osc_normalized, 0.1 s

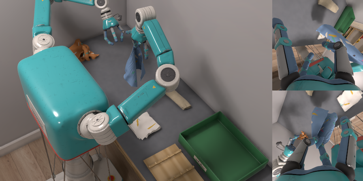R 416 50 408, 0 25 -97, -100 -3 0, 0, tips 0 -5 124, 76 0 122, 0 5 128, -85 0 118. L 419 243 290, 0 -65 -76, 92 -29 25, 36, tips 0 24 123, 95 0 110, 0 -24 123, -96 0 108. Base. Camera -270 -937 1484, 37 53 -76, 83 -55 2

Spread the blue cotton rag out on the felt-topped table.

[-0.001, -0.005, -0.001, 0.011, -0.013, 0.064, 1.00, 0.000, 0.000, 0.000, 0.000, 0.000, 0.000, 0.000, 0.000, 0.000, 0.000, 0.000, 0.000, 0.001, -0.002, -0.004, -0.004, 0.001, 0.007, 0.43, 0.000, 0.000, 0.000, 0.000, 0.000, 0.000, 0.000, 0.000, 0.000, 0.000, 0.000, 0.000, 0.000, 0.000, 0.000]
